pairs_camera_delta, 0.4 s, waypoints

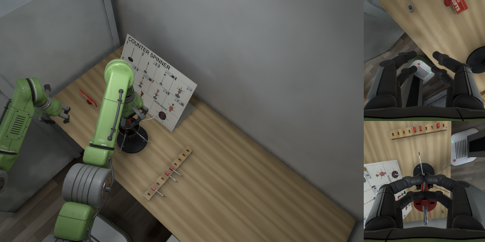R -180 -1 888, -2 52 86, -73 58 -36, 0, tips 18 -7 130, 18 7 130, -18 7 130, -18 -7 131. L -523 -14 1015, -9 35 93, 99 -7 13, 31, tips 18 24 147, 18 -23 147, -18 -24 147, -18 24 147. Base. Camera 1938, 8 -42 -90

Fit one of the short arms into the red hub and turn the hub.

R: position x=-26 y=+12 z=-7 rotation rx=-2.4 ry=+12.5 rz=+26.6 thumb thumb_x=+0 thumb_y=+12 thumb_z=-9 index index_x=+0 index_y=-19 index_z=-16 middle middle_x=+0 middle_y=-15 middle_z=-10 ring ring_x=+0 ring_y=+15 ring_z=-10 | L: position x=+0 y=+0 z=+0 rotation rx=+0.1 ry=+0.0 rz=+0.0 grip=-1 thumb thumb_x=+0 thumb_y=-1 thumb_z=+0 index index_x=+0 index_y=+0 index_z=-1 middle middle_x=+0 middle_y=+1 middle_z=+0 ring ring_x=+0 ring_y=+0 ring_z=+0 | base forward=+0 left=+0 turn_left=+0.0
